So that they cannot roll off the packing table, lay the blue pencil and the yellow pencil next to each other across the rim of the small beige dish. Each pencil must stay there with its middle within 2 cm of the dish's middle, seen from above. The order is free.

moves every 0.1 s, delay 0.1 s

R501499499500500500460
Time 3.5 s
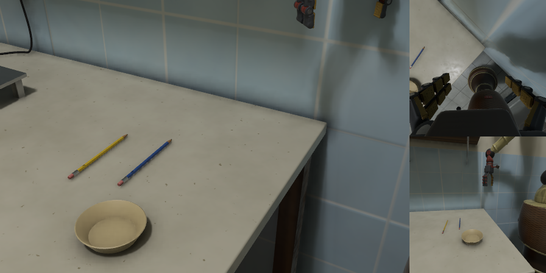C532 R560564450500600500596500528132e598442368

R493502498500503500460
R481507496500507501460
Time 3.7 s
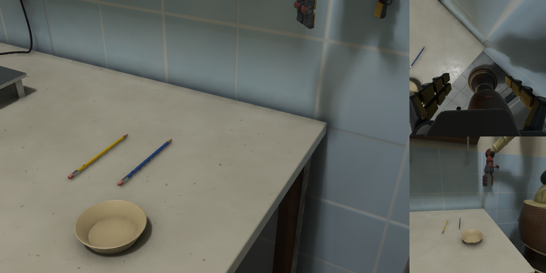C532 R560564450500600500596500527132e598442368

R467513493500510501500
R457518491500510501460
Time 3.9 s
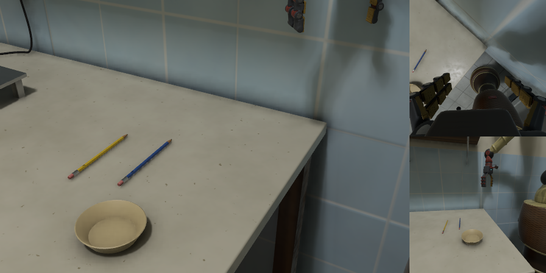C532 R552567449500600500598500519124e595444370

R453521490500510500460
R451520491500510501460
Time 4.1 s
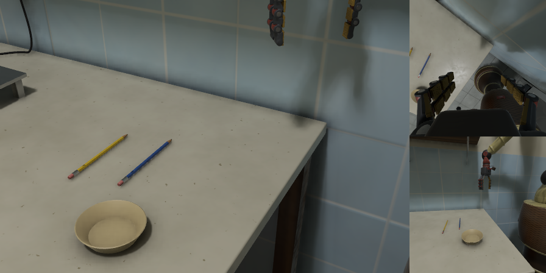C532 R542572447501600500599499511108e590446374

R450520490500510501460
R450520490501511501460
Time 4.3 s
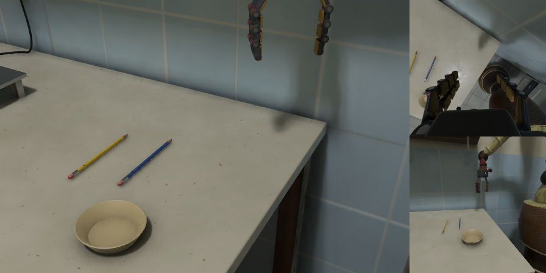C532 R531577445501600500600499504089e584448377

R451521490501511501460
R451521490500510502460
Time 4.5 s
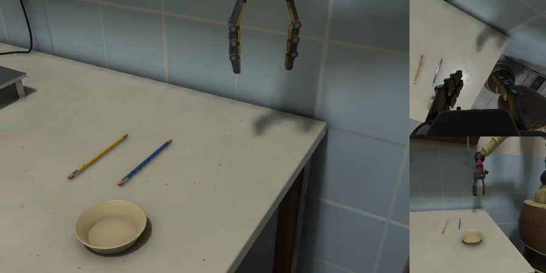C532 R520582443502600500600498495071e577451379

R450521491500510502460
R450521491500511502463
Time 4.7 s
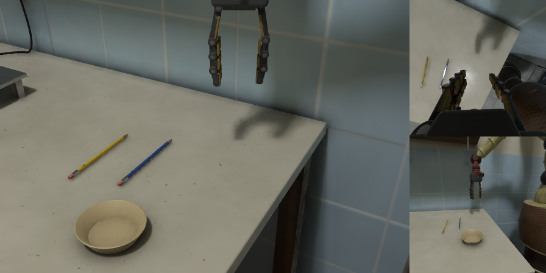C532 R512585442501600500599499490057e573453381

R451521490500511502500
R451522490500510501500
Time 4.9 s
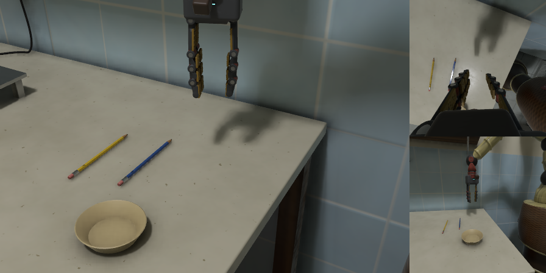C532 R498591439501600500598499480034e562459384

R452524491500510501500
R454528491500511501500
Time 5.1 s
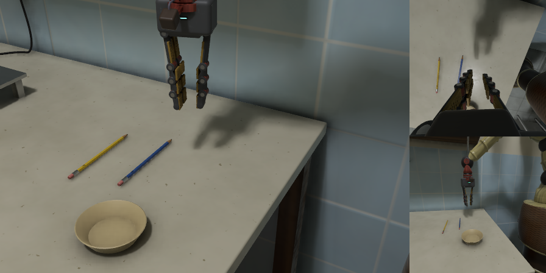C532 R488597438501600500596499472025e554465386

R460531492500511502500
R466533493501510502500
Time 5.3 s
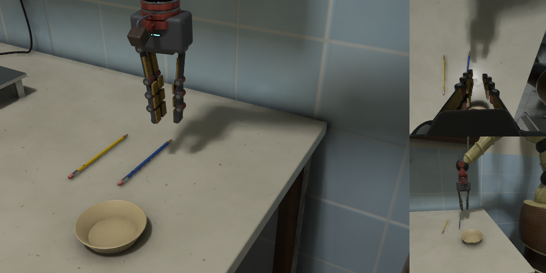C532 R479604436501600500594499465025e547471387

R477531496501510502500
R488525498500511501500
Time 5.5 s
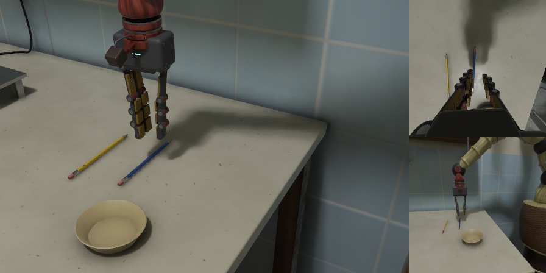C532 R473611435501600500591499458025e542477389

R497515499500508501500
hold
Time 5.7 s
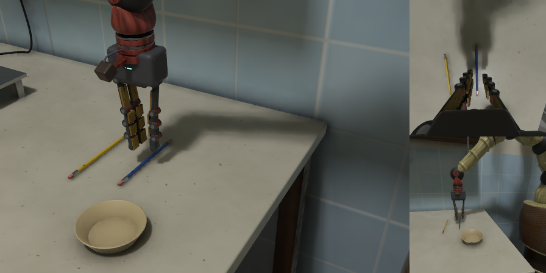C532 R472615435501600500588499452025e540479390

hold
hold
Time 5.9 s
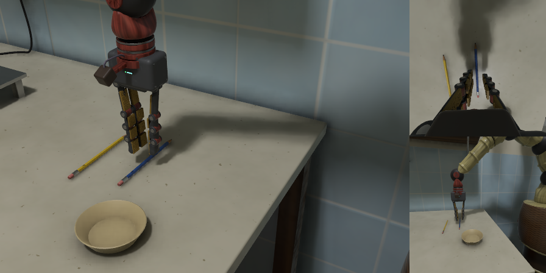C532 R472615435501600500587499452025e540479389

hold
R501499500
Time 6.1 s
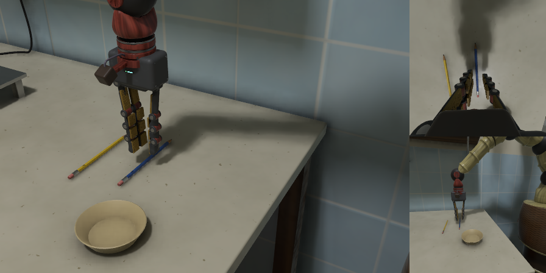C532 R472615435500600500587500452025e540479389

hold
R502497500
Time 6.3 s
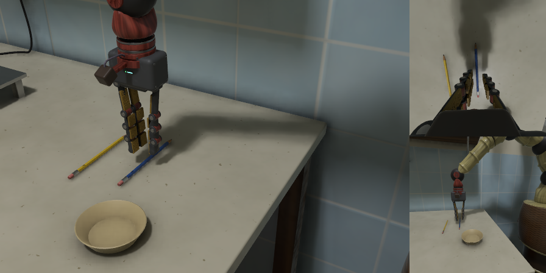C532 R472616435500600500587500452025e540479390

hold
R502497499
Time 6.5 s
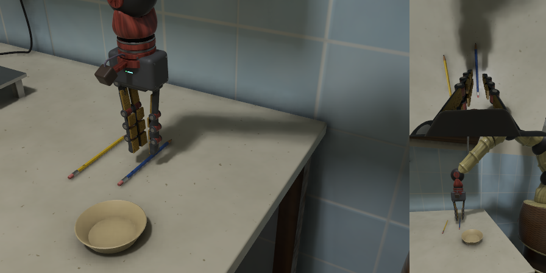C532 R472615435500600500588500452025e540479390

hold
hold
R500506501
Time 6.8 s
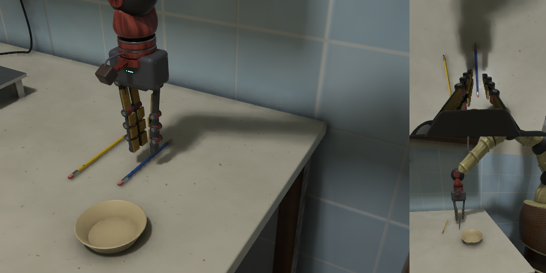C532 R472615435500600500587500452025e540479389

R500514502
R500517501
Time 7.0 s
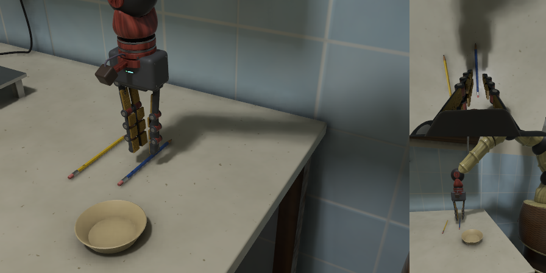C532 R472616435500600500588500452025e540480390

R500513500
R501509500
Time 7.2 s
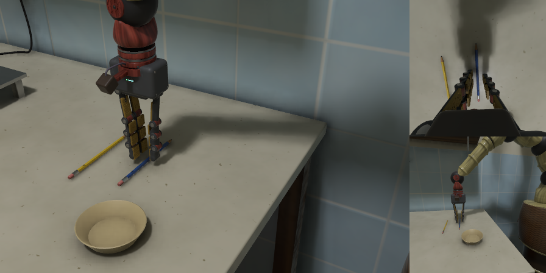C532 R472621435501600500588499452025e538482391

R502506499
R502503499
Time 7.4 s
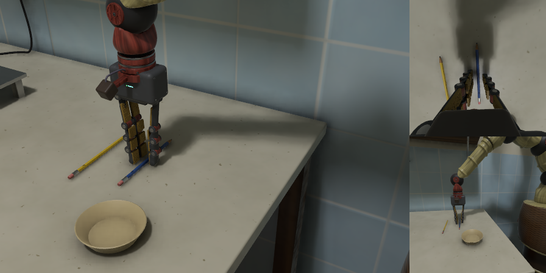C532 R471623436501600500588499452025e537484391

R502502499
R502502499500500500500
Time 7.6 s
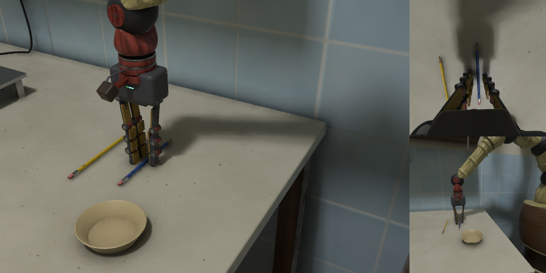C532 R471623436500600500588500452024e537484392

hold
R502502499500500500490
R502502499500500500490
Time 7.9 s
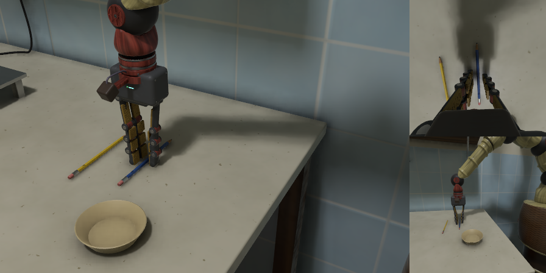C532 R471623436500600500588500452024e537484392

R502502499500500500490
hold
hold
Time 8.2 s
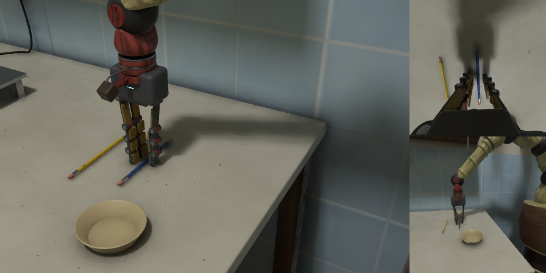C532 R471623436500600500588500452021e537484392

R502502499500500500479
hold
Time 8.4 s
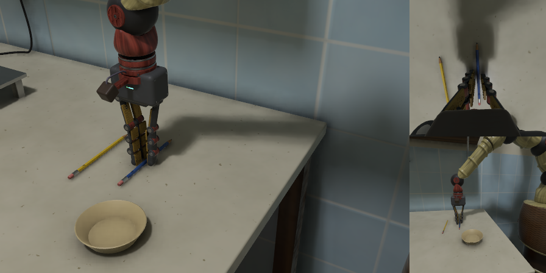C532 R471623436500600500588500452014e537484392

hold
hold
hold
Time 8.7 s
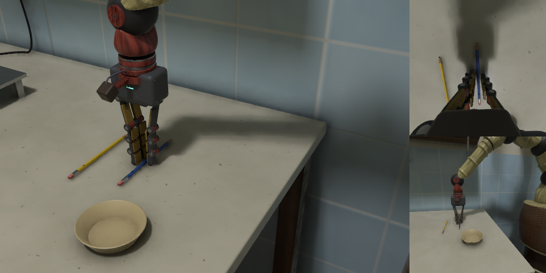C532 R471623436500600500588500452012e537484392

hold
hold
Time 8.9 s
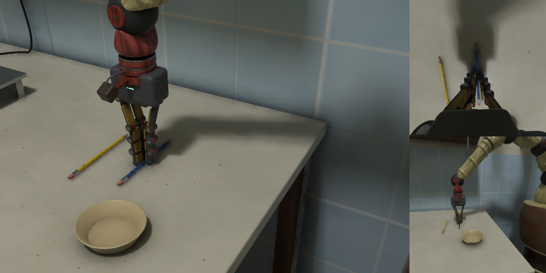C532 R471623436500600500588500452007e537484392

hold
hold
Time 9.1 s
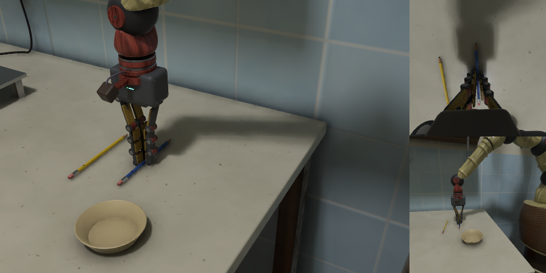C532 R471623436500600500588500452006e537484392

R502498498
R502486496
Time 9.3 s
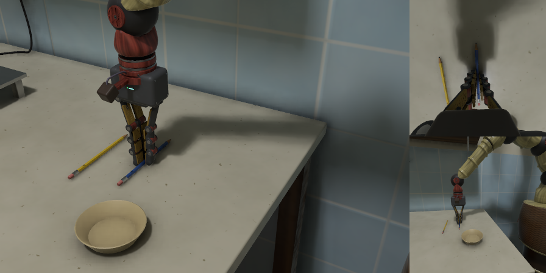C532 R471623436500600500588500452006e537484392

R501472492
R499465477
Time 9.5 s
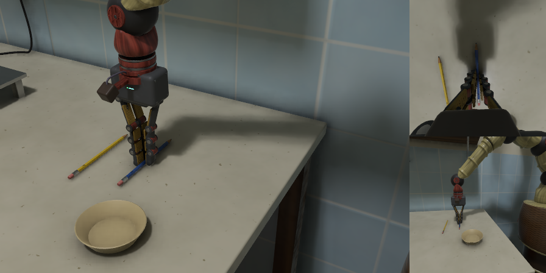C532 R471621435500600500588500452006e539481390

R498470460
R496482448
